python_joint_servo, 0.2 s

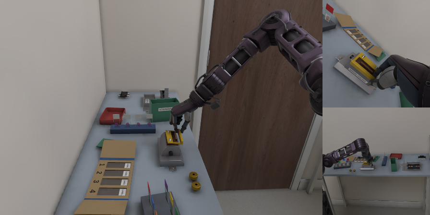R joints 1 116 -39 120 40 -12 71, 391 -407 79, 8 0 -100, 100 1 8, 1, tips 13 28 105, 14 45 106, 5 37 62, -8 34 55, -18 33 50. Torso joints 634. Base. Camera 510 280 476, -7 -91 -41, -100 7 3
arm.servo_j([0.026, 2.031, -0.675, 2.093, 0.691, -0.214, 1.240])
arm.gripper.move(0.001)
arm.move_thumb(0.013, 0.028, 0.105)
arm.move_index(0.014, 0.045, 0.106)
arm.move_middle(0.005, 0.037, 0.062)
arm.move_ring(-0.008, 0.034, 0.055)
arm.move_little(-0.018, 0.033, 0.050)
torso.move(0.634)
base.move(0.000, 0.000, 0.000)

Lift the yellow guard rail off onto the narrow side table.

arm.servo_j([0.026, 2.053, -0.673, 2.100, 0.704, -0.205, 1.244])
arm.gripper.move(0.000)
arm.move_thumb(0.014, 0.043, 0.099)
arm.move_index(0.016, 0.034, 0.101)
arm.move_middle(0.005, 0.037, 0.059)
arm.move_ring(-0.008, 0.034, 0.053)
arm.move_little(-0.017, 0.033, 0.048)
